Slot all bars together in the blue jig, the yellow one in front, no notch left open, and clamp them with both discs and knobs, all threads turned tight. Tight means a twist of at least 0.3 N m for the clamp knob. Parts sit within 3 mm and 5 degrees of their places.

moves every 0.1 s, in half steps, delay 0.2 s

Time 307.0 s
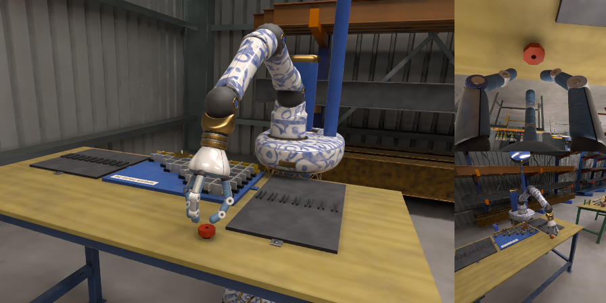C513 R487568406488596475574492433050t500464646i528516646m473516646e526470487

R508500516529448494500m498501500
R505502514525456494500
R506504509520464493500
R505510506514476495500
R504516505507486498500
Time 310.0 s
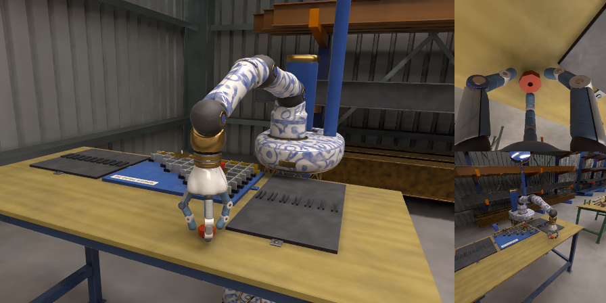C513 R490579411501600501593500463050t500467646i529517646m471517647e521491481

Rt500504500i496498500m504498500
Rt500504500i496498500m504497500
Rt500504500i496498500m504497500
Rt500504500i496498500m504497500
Rt500502500i500499500m499500500
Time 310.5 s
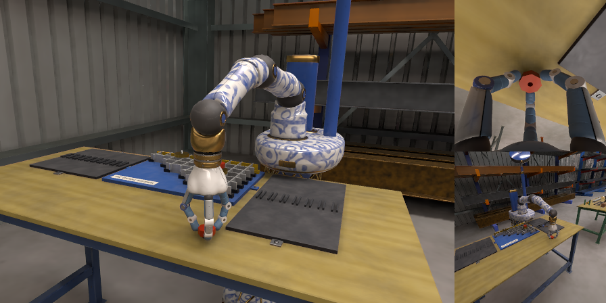C513 R490579411501600501593500463038t500474646i523514646m476514646e521491481

Rt500503499i495497498m505497498
Rt500507497i490494495m511494495
Rt500509496i488493494m513493494
Rt500507497i491495496m510494496
hold
Rm509495497
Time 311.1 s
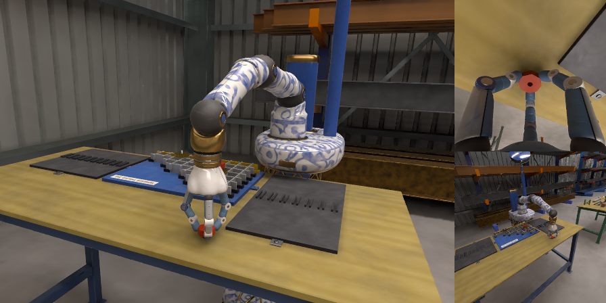C513 R489579411501600501593500463033t500476646i521512646m479513646e521491481

hold
hold
R500488500
R500474500
R500454503
R498438506
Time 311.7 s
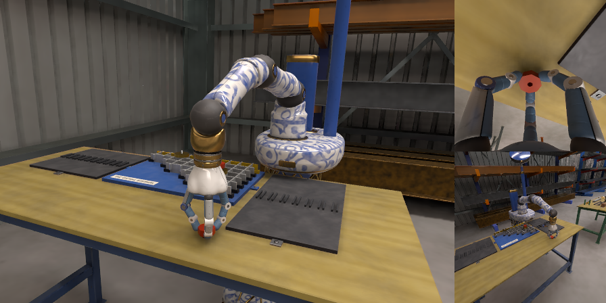C513 R489578411501600501593500463033t500476646i521512646m478513646e521490481

R496432522500498500500t500508497i490494496m510493495
R490438543500496500500t500509497i489493496m512492495
R482452571501494498500t500510496i488493495m513492494
R475468596501494498500
R472480614500494500500
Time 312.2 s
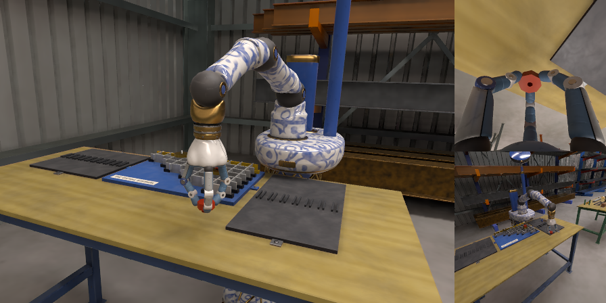C513 R488562418500600500594500465033t500476646i521512646m479512646e521472489

R472488624500492500500
R471492626501492498500
R471492626503492500500
R471492626503494500500
R471492626501494498500
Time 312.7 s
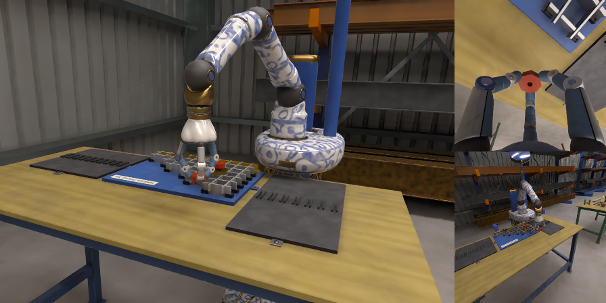C513 R481558446500600499596499471032t500476646i521512646m479512646e518454506

R468492626501492498500
R469492624503492500500
R472492624503492500500e505472556
R472492624500492500500e506476555
R470492623500494500500
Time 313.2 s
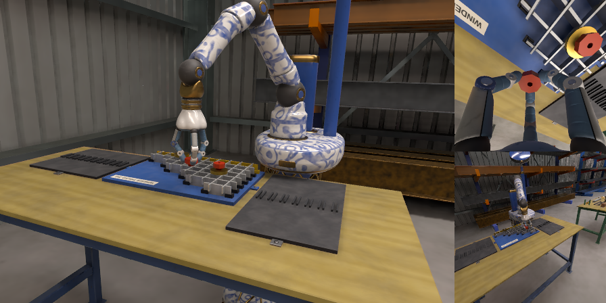C513 R471555483500600500598500478032t500476646i521512646m479512646e518440528

R469492624501494498500
R469492624503492500500
R470492623502492501500
R472492621500494500500
R473494620501494498500
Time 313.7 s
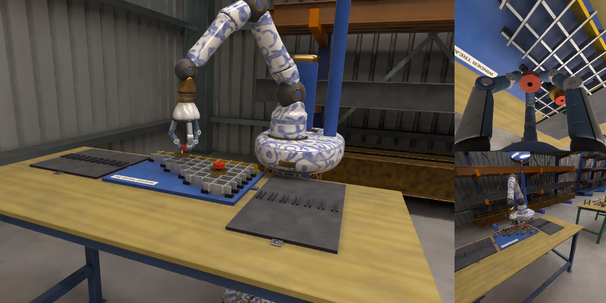C513 R464554514500600499599500484032t500476646i521512646m479512646e518436541

R475502606503494500500
R480512587502494501500
R486524559e479512534
R492532534e476514532
R495526516e482512521
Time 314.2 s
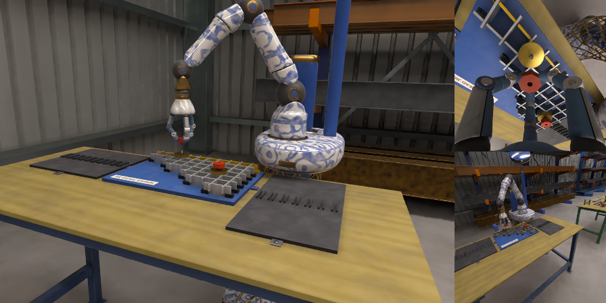C513 R456554544500600499600500490032t500476646i521512646m479512646e516436553

R498516503e489508512
R501508498e495504506
Re498502506
hold
R498500499500498500500
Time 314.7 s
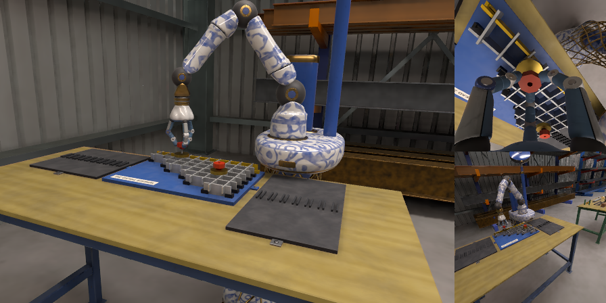C513 R455560549500600500600500491032t500476646i521512646m479512646e512439558

hold
R500500500
hold
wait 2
R500502500e498502513
R500504500497500500500i489492495m512491494e497504518
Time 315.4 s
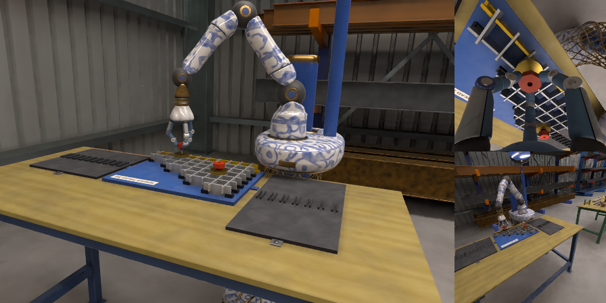C513 R455560549500600500600500492032t500476646i521512646m479512646e512439559

R499506502e496504515
R500506500e496504509
R500506500e496502505
R500504500e496502502
R501506498e497502500
